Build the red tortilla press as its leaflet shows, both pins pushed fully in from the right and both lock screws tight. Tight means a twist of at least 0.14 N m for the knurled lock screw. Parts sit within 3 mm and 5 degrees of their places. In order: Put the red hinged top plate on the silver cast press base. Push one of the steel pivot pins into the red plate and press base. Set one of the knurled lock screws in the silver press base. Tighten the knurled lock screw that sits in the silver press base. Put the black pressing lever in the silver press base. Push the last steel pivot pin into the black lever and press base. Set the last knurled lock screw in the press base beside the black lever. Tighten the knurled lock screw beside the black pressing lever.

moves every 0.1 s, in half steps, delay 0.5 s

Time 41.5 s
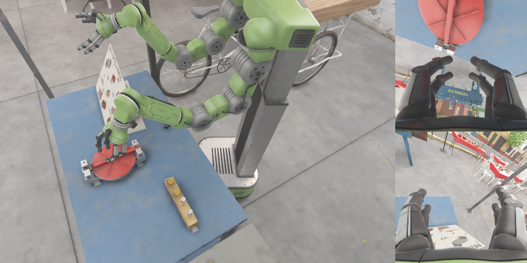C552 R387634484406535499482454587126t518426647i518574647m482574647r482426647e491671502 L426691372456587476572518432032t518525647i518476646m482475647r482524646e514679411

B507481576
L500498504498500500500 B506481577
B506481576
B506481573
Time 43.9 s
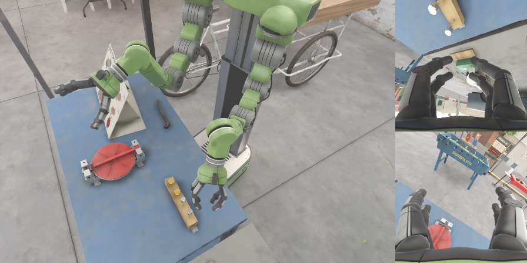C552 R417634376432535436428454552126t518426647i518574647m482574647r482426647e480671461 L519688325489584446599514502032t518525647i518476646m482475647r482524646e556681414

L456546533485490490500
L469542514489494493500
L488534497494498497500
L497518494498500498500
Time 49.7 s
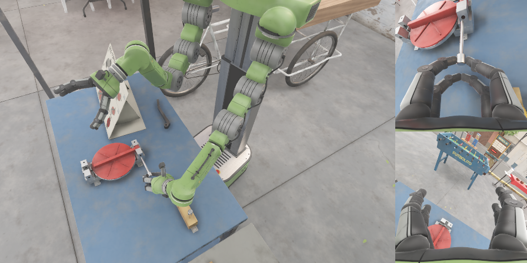C552 R417635376432535436427454552126t518426647i518574647m482574647r482426647e481671462 L464729364443565550581534548011t518513646i518486645m482495642r482505642e541670396

L501500512
hold
hold
Lr500473482
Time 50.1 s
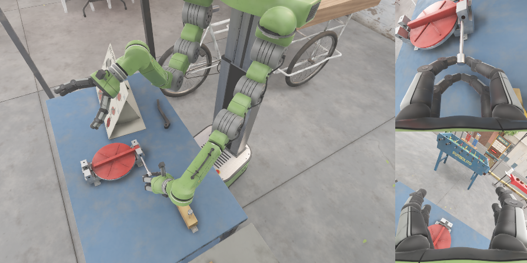C552 R417634376432535436427454552126t518426647i518574647m482574647r482426647e481671462 L463730364443565550581534548011t518513646i518486645m482495642r482505642e541670396

hold
hold
L501502508
L501502510500496500500
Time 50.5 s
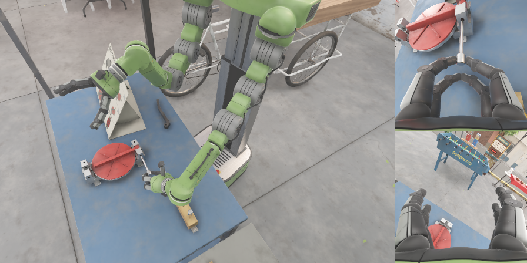C552 R417634376432535436427454552126t518426647i518574647m482574647r482426647e481671462 L463730366443564552581534547011t518513646i518486645m482495642r482505642e541670396

L501502512
L501502512
L499502512i499537478r500473481
L499504512
L499502510
L501500508
L501498506
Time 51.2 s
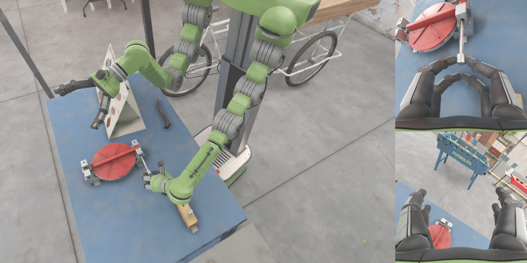C552 R417635376432535436427454552126t518426647i518574647m482574647r482426647e481671462 L463730366443565551581534548011t518513646i518486645m482495642r482504642e541671397

hold
L502498504500500502500
hold
L500498504i499537479r500472480
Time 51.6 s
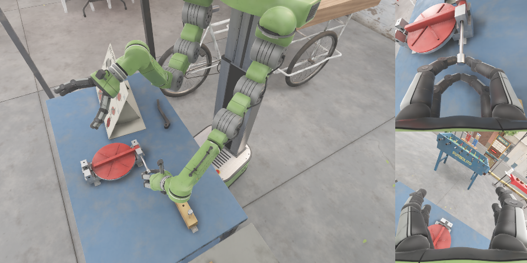C552 R417634376432535436427454552126t518426647i518574647m482574647r482426647e481671462 L462730368443565551581533548011t518513646i518486645m482495643r482504642e541672398

L497498510
L492498519
L489496525t501474486r500474483
L485496530
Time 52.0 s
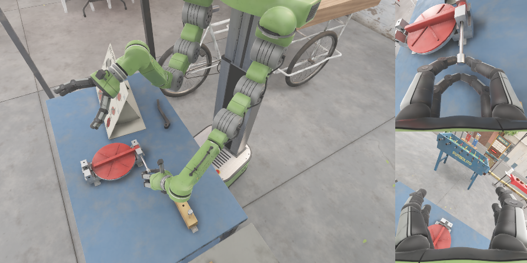C552 R417634376432535436427454552126t518426647i518574647m482574647r482426647e481671462 L462730368442564551581534549011t518513646i518486645m482495643r482504642e541672399

L487498530
L489496525
L489496523i499536479m500527482
L489498523
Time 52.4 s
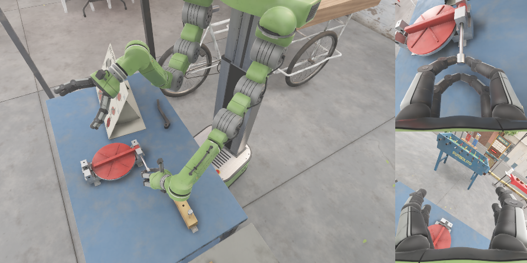C552 R417634376432535436427454552126t518426647i518574647m482574647r482426647e481671462 L461730370442564551581534549011t518513646i518486646m482495643r482504642e541673400

L487498526
L487498528
L487498528
L485498528
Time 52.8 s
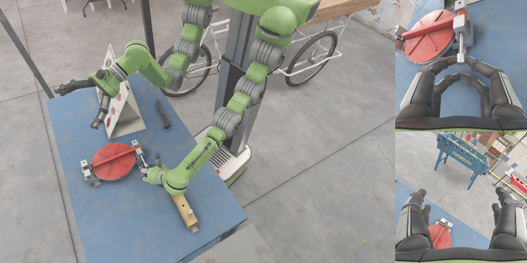C552 R417634376432535436427454552126t518426647i518574647m482574647r482426647e481671462 L458730375442564551581534549011t519513646i518486646m482495642r482504642e541676404

L485498528
L489498523
L492498519
L494498515
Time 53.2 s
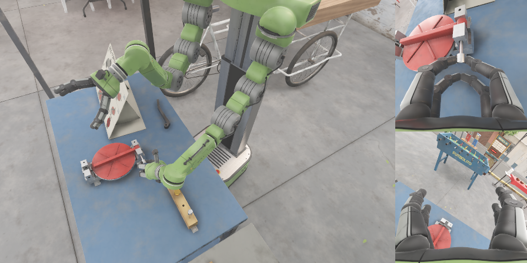C552 R417634376432535436427454552126t518426647i518574647m482574647r482426647e481671462 L455730380442564551581534549011t519513646i518486646m482495642r482504642e540677407

hold
hold
hold
hold
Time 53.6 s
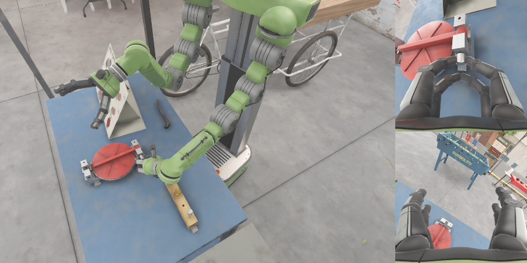C552 R417634376432535436427454552126t518426647i518574647m482574647r482426647e481671462 L452730385442564551580534549011t519513646i518486646m482495642r482504642e540679410

Lt500487495i500520492m500514493r500486493
Lt501500500i500501500m500501500r500499500
Lt500501500i500499500m500499500r500501500
Lt500501500i500499500m500499500
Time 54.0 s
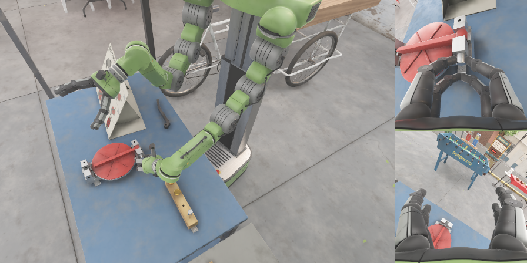C552 R417635376432535436427454551126t518426647i518574647m482574647r482426647e481671462 L451730386442564551580534549011t519513646i518486646m482495642r482504642e540679411

Lt500501499i500499499m500499499r500501499
L500500504t500502500i500498500m500498500r500502500
Lt500510500i500491500m500488501r500512502
Lt500514501i500488501m500485503r500516503
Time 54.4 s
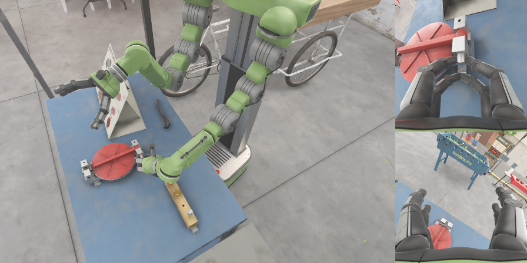C552 R417634376432535436427454551126t518426647i518574647m482574647r482426647e481671462 L451730386442564551580534549012t519514646i518485646m482494643r482505643e540679411

Lt500515501m500486503r500515503
Li500497500
Lt500499500m500496501r500505501
Lm500498500
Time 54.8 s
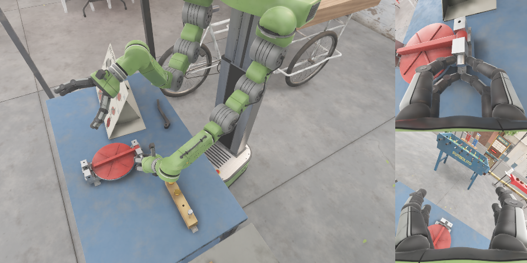C552 R417634376432535436427454552126t518426647i518574647m482574647r482426647e481671462 L451730387442564551580534549016t519516645i518483646m482492643r482507643e540679411

Lt500496500i500501500m500498500
hold
hold
hold
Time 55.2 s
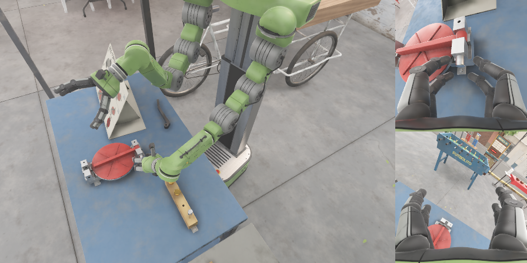C552 R417634376432535436427454552126t518426647i518574647m482574647r482426647e481671462 L451730387442564551581534549042t519531646i518472647m482477646r482523646e540679411

L504496500
L509490493
L518482486
L526476479
L529472474496504502500
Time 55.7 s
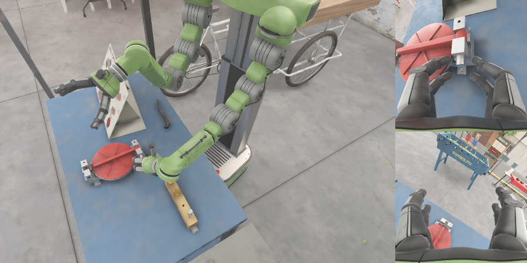C552 R417634376432535436427454552126t518426647i518574647m482574647r482426647e481671462 L451730387442564551580534549037t519526646i518474646m482474646r482525646e540679411

L531470472486510504500
L529470474474520505500r500501500
L528472479465528508500
L526474483461534509500
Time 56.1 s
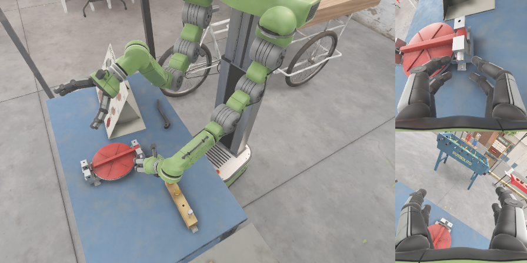C552 R417634376432535436427454552126t518426647i518574647m482574647r482426647e481671462 L454728384442564551580534549036t519526646i518474646m482474646r482525646e541679411

L524478485461538509500
L522478485461540507500
L522480485461540507500
L521482488462542504500
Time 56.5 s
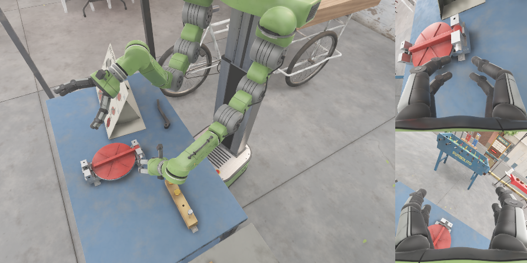C552 R417634376432535436427454552126t518426647i518574647m482574647r482426647e481671462 L460722378445569547583543534036t519526646i518474646m482474646r482526646e543677409

L521482488464542504500
L521482488466544502500
L521484490466544500500
L519484490468544500500
